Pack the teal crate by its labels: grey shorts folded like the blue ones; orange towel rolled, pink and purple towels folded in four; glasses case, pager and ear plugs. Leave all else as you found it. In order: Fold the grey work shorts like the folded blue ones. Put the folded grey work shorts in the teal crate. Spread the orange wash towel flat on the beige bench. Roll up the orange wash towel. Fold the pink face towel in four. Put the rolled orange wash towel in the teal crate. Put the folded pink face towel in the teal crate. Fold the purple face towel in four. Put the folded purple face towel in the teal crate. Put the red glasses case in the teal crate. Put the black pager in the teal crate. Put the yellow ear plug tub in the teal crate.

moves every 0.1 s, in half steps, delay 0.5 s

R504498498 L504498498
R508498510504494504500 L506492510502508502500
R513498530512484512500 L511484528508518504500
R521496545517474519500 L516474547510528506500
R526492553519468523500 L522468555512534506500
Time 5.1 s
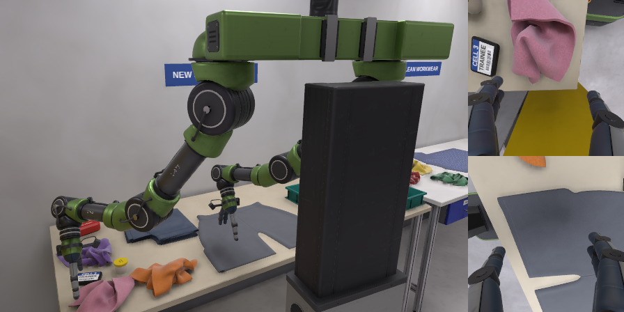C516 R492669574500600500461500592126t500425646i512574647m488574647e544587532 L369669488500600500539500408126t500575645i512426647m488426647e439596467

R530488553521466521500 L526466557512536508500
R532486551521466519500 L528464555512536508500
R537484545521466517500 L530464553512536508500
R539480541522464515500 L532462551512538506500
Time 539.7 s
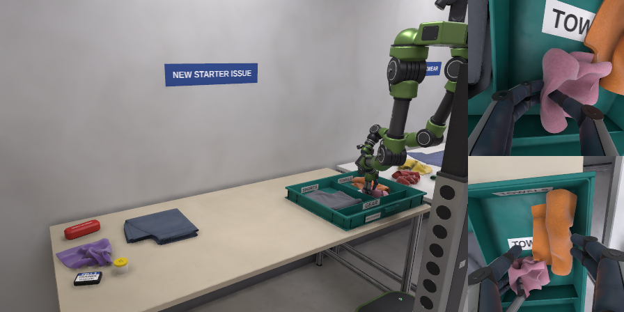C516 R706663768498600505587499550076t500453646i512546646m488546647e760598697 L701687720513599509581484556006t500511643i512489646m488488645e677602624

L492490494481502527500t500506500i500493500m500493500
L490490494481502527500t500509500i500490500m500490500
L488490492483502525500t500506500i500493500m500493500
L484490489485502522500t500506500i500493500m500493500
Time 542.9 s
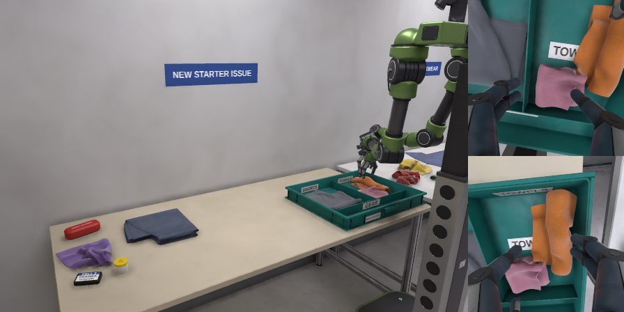C516 R706663768498600505587499550076t500453646i512546646m488546647e760598697 L695662728491600503584506554078t500548646i512453647m488453647e678601631

R512526496519502471500t500491500i500509500m500509500 L469488461523506479500
R514528494521502467500t500496500i500504500m500504500 L467486459527506475500
R514530494523502467500t500490500i500510500m500510500 L465484459527504475500
R514530496523502467500t500496500i500504500m500504500 L467486459527504475500
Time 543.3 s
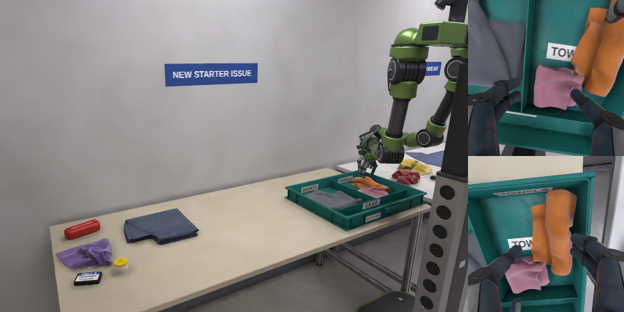C516 R706664768498600505587499550076t500453646i512546646m488546647e760598697 L695662728492600503584505554078t500548646i512453647m488453647e678601631

R514532498523502467500t500489500i500511500m500511500 L467486461527504475500
R514532498521502469500t500496500i500504500m500505500 L469486463527504475500
R510530498517502475500t500493500i500507500m500507500 L479490473521504483500
R508528500513502480500t500496500i500505500m500505500 L488494486512502490500
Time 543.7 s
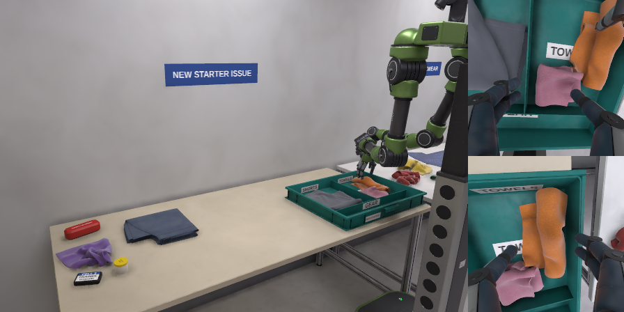C516 R709668768514598514586481548091t500445646i512554647m488553647e760599695 L691660723504599515585489551078t500548646i512453647m488453647e677602621

R506528500508500486500
R506528500508500488500t500498500i500502500m500502500
R506528500506500488500
R506528500506500490500t500499500i500501500m500501500
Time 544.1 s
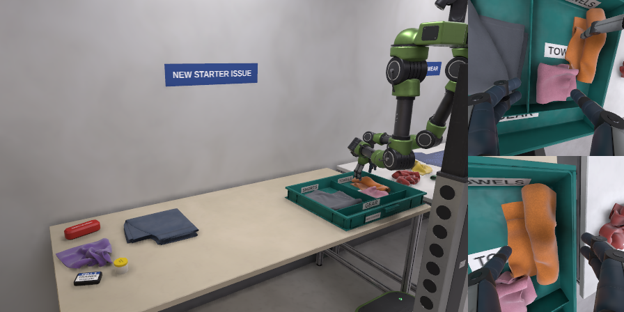C516 R711674768533591526580458543111t500435646i512563647m488563647e757599693 L686657717519593530583468545078t500548646i512453647m488453647e679602608

R504522500
R504518500t500499500
R504514500502500498500
R504512500
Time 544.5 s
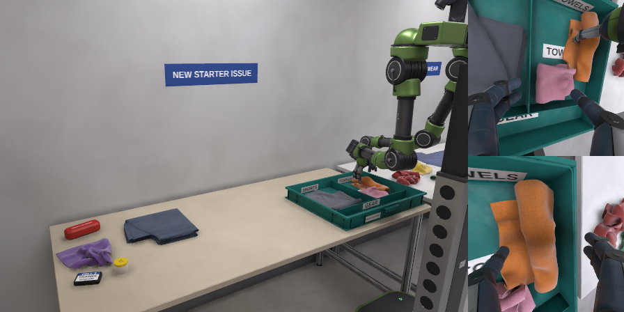C516 R712678769540587530577451541119t500432646i512568647m488568647e756598693 L685657717521592532583466544078t500548646i512453647m488453647e679602607

R504512498
R502510500t500499500i500501500m500501500 L500498498
R506508502
R512504504
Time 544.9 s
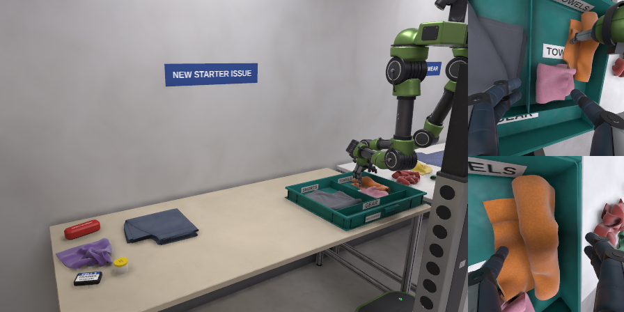C516 R713682769543585532575447540121t500430646i512569647m488569647e754598694 L685657717521592532583466544078t500548646i512453647m488453647e679602607

R516500507
R518500507
R518500507
R518500507t500499500i500501500m500501500
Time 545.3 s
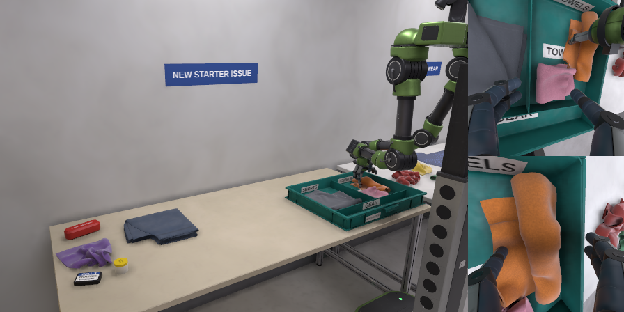C516 R713684769543584532575447539123t500430646i512569647m488569647e754598695 L685657717521592532583466544078t500548646i512453647m488453647e679602607

R518500509
R518498509
R518498509
R518500509
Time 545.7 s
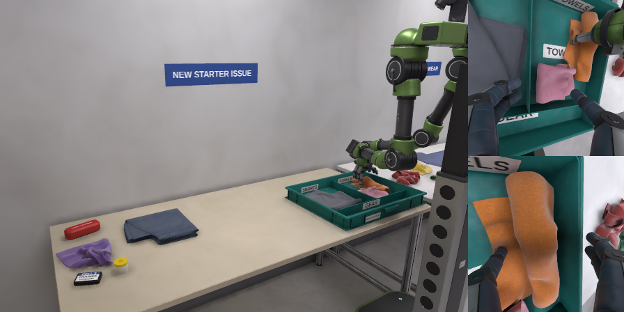C516 R715684770543585532575447539124t500429646i512570647m488570647e754598695 L685657716521592532583466544078t500548646i512453647m488453647e679602607

R518500509
R518500509i500501500m500501500
R518498509
R516498507t500500501
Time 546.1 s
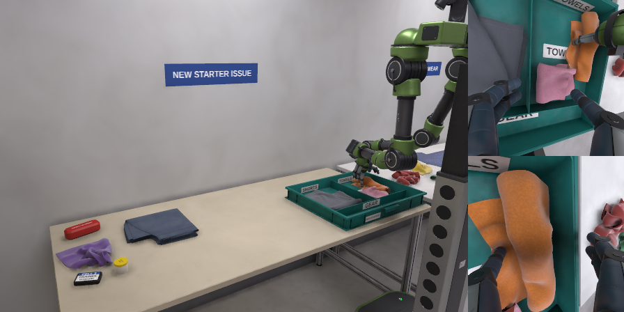C516 R718684772543585532575447540126t500427645i512571647m488571647e756598695 L685657716521592532583466544078t500548646i512453647m488453647e679602607

R510494504
R502488500
R496484496
R492482494t500499500i500501500m500501500
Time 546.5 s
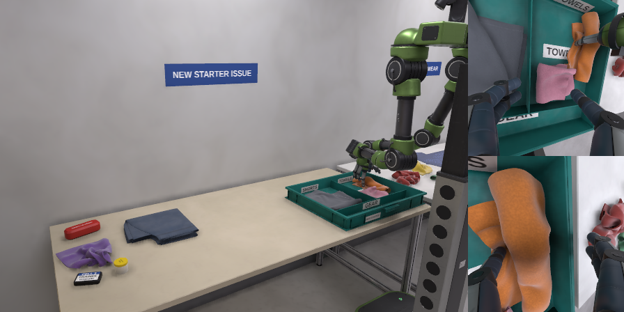C516 R721684773543585532575447540126t500427645i512572647m488572647e756598696 L685657717521592532583466544078t500548646i512453647m488453647e679602607

R492482492t500500499
R490482494500500502500
R486474492494500510500
R480464489489500518500t500499500
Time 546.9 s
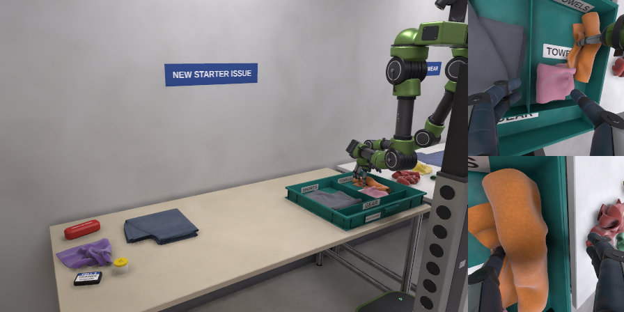C516 R722683774543585532575447540126t500427646i512572646m488572647e757598696 L685657717521592532583466544078t500548646i512453647m488453647e679602607

R476456487485498526500
R474454487483498527500
R474452487483498529500
R472452487483498529500
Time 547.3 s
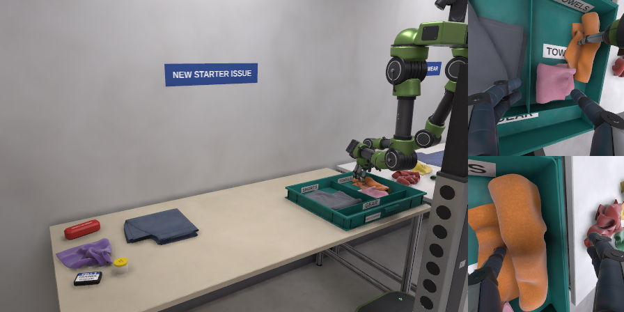C516 R720680773542585531576448540126t500427645i512573646m488573647e757598694 L685657717521592532583466544078t500548646i512453647m488453647e679602607

R472452487483498529500
R474456487483498527500
R482468491487498520500
R490482494
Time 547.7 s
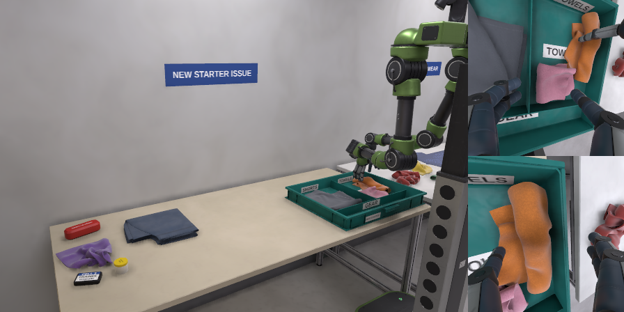C516 R716674771531592525581461544126t500426645i512573646m488573647e759599693 L685657717521592532583466544078t500548646i512453647m488453647e679602607

hold
R500496498500500502500
hold
hold
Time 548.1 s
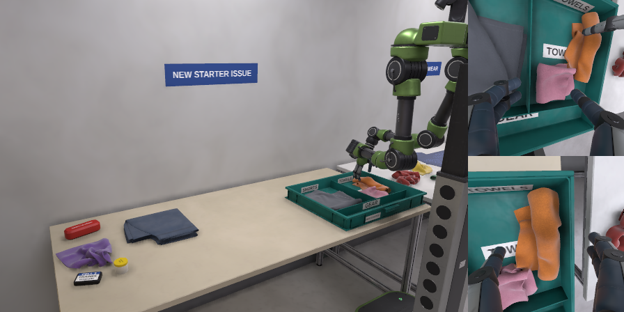C516 R711667769515597517585479548126t500426645i512573646m488573647e760599694 L685657717521592532583466544078t500548646i512453647m488453647e679602607

R524502487502500496500 L496498494
R547506476504500492500 L492498492
R567508466504502488500 L488496490
R573508464504502486500 L486496488
R575508462505502484500 L484496487
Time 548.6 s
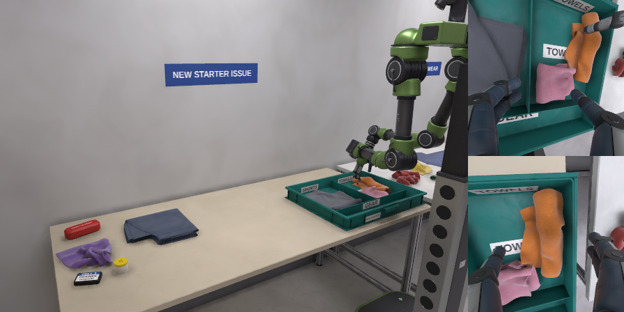C516 R710665769512598515586482548126t500426645i512573646m488573647e761599694 L685657717521592532583466544078t500548646i512453647m488453647e679602607

R575510462505500484500 L484496489
R575510464506500486500 L484496489
R575510464506500486500 L484496489
R575510464506500486500 L484496489
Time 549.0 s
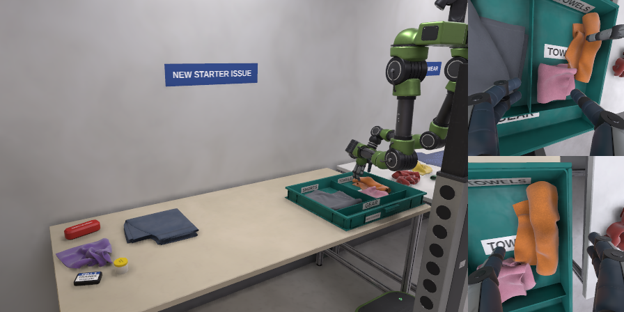C516 R718666766516597516585478547126t500426645i512573646m488573647e765601687 L684657716521592532583466544078t500548646i512453647m488453647e680602607

R571510464505502484500 L486496490
R557514472504502486500 L490496492
R539520481502500488500
R524524489502500490500
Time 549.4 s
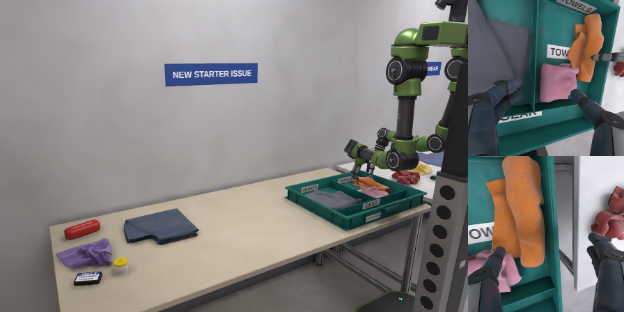C516 R728668761523596519583471547126t500426645i512573646m488573647e768602681 L681656714521592532583466544078t500548646i512453647m488453647e680602606

R518528493500500490500
R516530493500500490500
R514528492500500490500
R510524494
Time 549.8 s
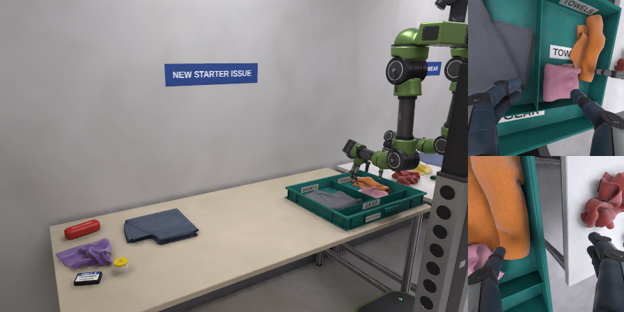C516 R740670755530593521581463545126t500426645i512573646m488573647e772602673 L679656713521592532583466544078t500548646i512453647m488453647e681602606

R506522494
R504518496502500498500
R502518498502500498500
R502518498
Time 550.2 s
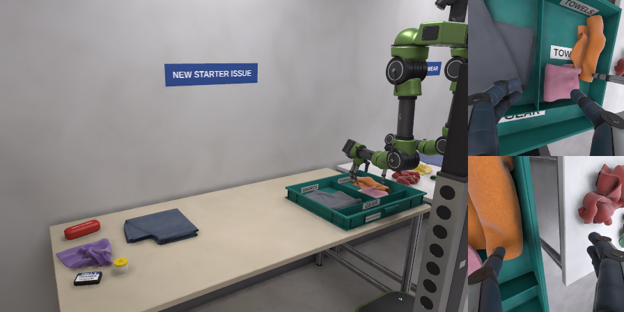C516 R744674754536591522579458545126t500426645i512573646m488573647e773602672 L679656713521592532583466544078t500548646i512453647m488453647e681602606

R502516498500500498500
R506512492
R510506486
R513502480
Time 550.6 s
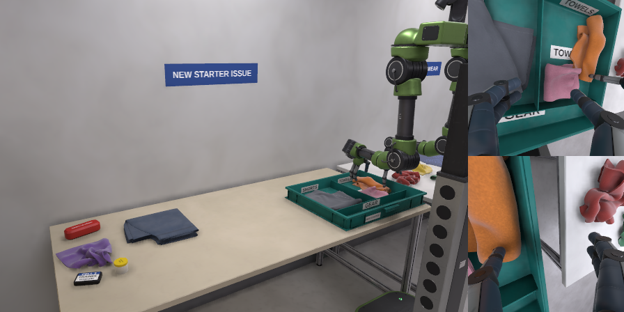C516 R745678754538590522578456545126t500426645i512573646m488573647e772602672 L679656713521592532583466544078t500548646i512453647m488453647e681602606

R515500480
R515500480
R517500481
R515500478
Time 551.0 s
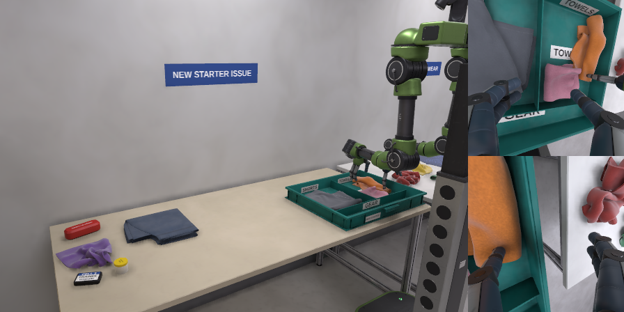C516 R745681753539589522577455545126t500426645i512573646m488573647e773602672 L679656713521592532583466544078t500548646i512453647m488453647e681602606

R515500478
R515500478
R517500479
R517500481
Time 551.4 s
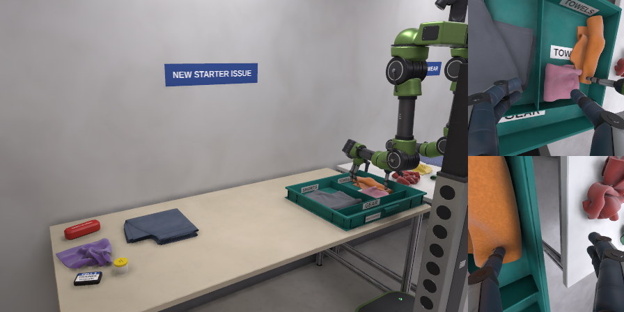C516 R747681751539589522577455545126t500426645i512573646m488573647e774602670 L679656713521592532583466544078t500548646i512453647m488453647e681602606

R515498482t500499500i500501500m500501500
R510488486500500502500
R506476492498500504500
R502468498498500506500
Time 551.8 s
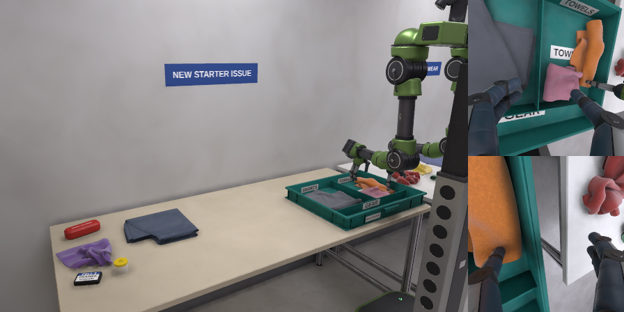C516 R750681747539589522577455545126t500426645i512573646m488573647e775602665 L679656713521592532583466544078t500548646i512453647m488453647e681602606

R502466502496500506500
R500474500
hold
hold
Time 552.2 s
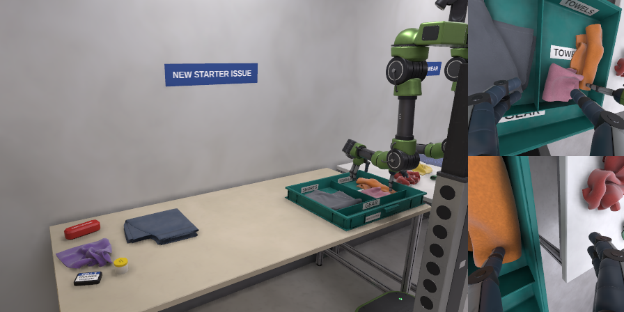C516 R752680745539589522578455545126t500425645i512574646m488574646e776602663 L679656713521592532583466544078t500548646i512453647m488453647e681602606

hold
hold
R474488513498500506500
R445478526496500512500
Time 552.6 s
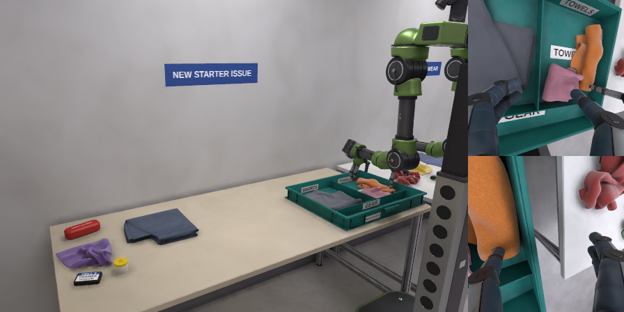C516 R752675745536591520579459545126t500425645i512574646m488574646e776602662 L679656713521592532583466544078t500548646i512453647m488453647e681602606

R421470537495498518500
R413468541493498520500
R409468543493500520500
R409466541493500520500
R409466541493500520500
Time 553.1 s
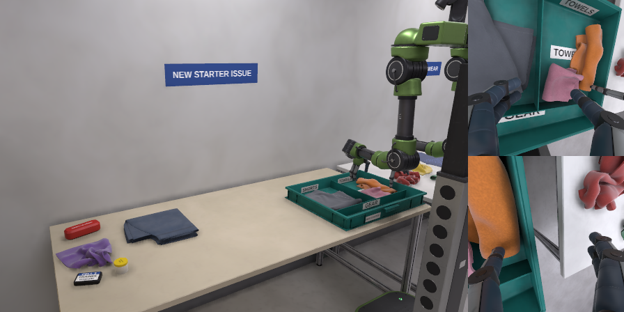C516 R750674746535592520580460546126t500425645i512574646m488574646e775602665 L679656713521592532583466544078t500548646i512453647m488453647e681602606

R411466541493500520500
R411466541493500520500
R415468539493498520500
R437476528
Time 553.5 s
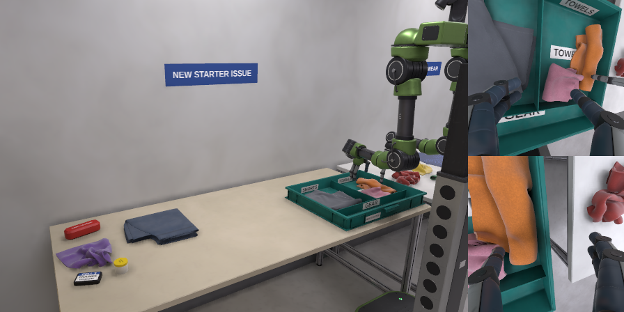C516 R736669753525595517583470547126t500425645i512574646m488574646e771602675 L679656713521592532583466544078t500548646i512453647m488453647e681602606

hold
hold
R498498500500500502500
hold
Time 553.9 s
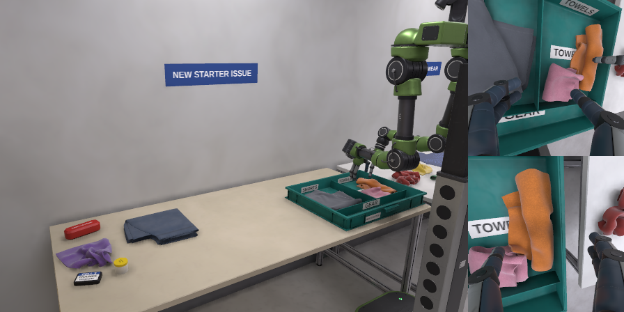C516 R721664760515598513585481548126t500425645i512574646m488574646e766601685 L679656713521592532583466544078t500548646i512453647m488453647e681602606

hold
R499508472500488500500t500505500i500494500m500495500
R498518446498476500500t500509500i500490500m500491500
R498526424498466498500t500512500i500488500m500488500
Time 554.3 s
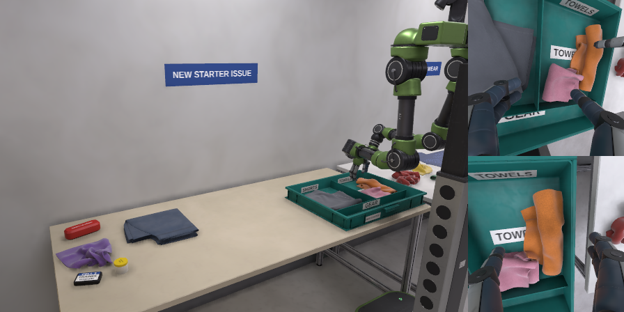C516 R714662763510599511586485549126t500425645i512574646m488574646e764601688 L679656713521592532583466544078t500548646i512453647m488453647e681602606

R499528418498462498500t500511500i500488500m500489500
R499528416498462498500t500511500i500488500m500489500
R499528416498460498500t500511500i500488500m500489500
R499530416498460498500t500511500i500488500m500489500
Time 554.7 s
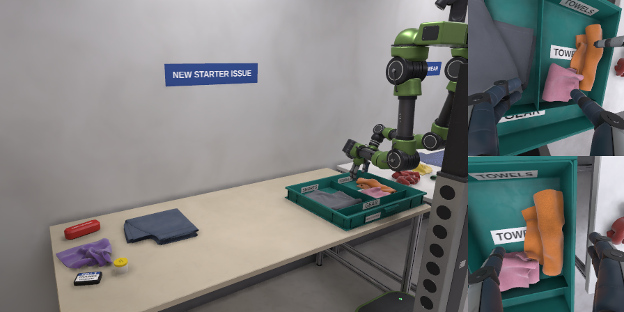C516 R714662762510599512585486550126t500426646i512573647m488573647e764601688 L679656713521592532583466544078t500548646i512453647m488453647e681602606

R499530416498460498500t500511500i500488500m500489500
R499530416496462498500t500511500i500488500m500489500
R499530414496462498500t500511500i500488500m500488500
R499530414496462498500t500511500i500488500m500488500
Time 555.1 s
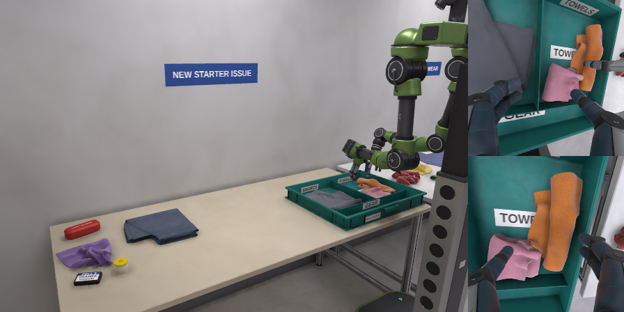C516 R714667750508599512574485566100t500440646i512557647m488558647e767602681 L679656713521592532583466544078t500548646i512453647m488453647e681602606

R499530420498462498500t500512500i500489500m500488500
R498530440502472496500t500511500i500495500m500494500
R497530462508484496500t500505500i500495500m500495500
R497530478510496496500t500505500i500496500m500494500
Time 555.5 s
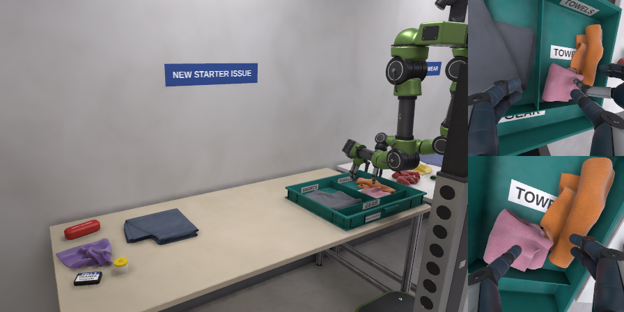C516 R713672736507599513557485581073t500454646i512542647m488545647e771602675 L679656713521592532583466544078t500548646i512453647m488453647e681602606

R498532486512500494500t500504499i500496499m500496499
R498532490514502494500t500504500i500497500m500497500
R498530490514500494500t500505499i500497499m500497499
R498524492508500498500t500510497i500492498m500492498
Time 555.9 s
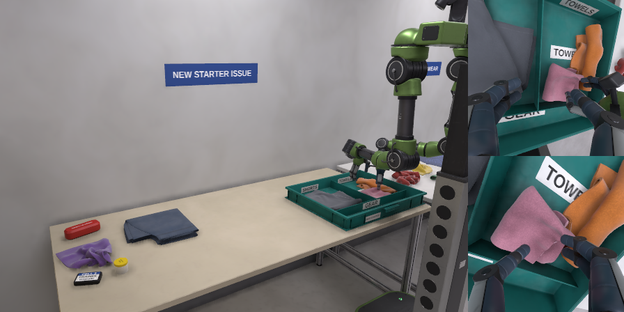C516 R713678723506599514538484591045t500469646i512530647m488532647e775602670 L679656713521592532583466544078t500548646i512453647m488453647e681602606

R500520496502500500500t500503500i500498500m500498500
R500516498496500502500t500497501i500501501
R500514500i500504501m500503501
R502514500494500504500
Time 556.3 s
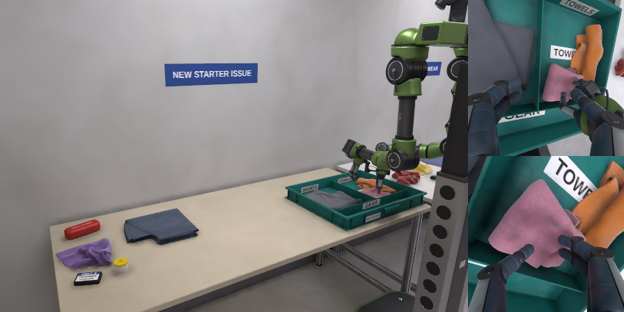C516 R712683721509597521537477590036t500473646i512526646m488527647e776602669 L679656713521592532583466544078t500548646i512453647m488453647e681602606

R502512502494498504500t500495500i500504500m500504500
R502508506494492504500t500494500i500506500m500506500
R500504512492484502500t500496500i500504500m500504500
R499500516492478502500t500490500i500508500m500508500
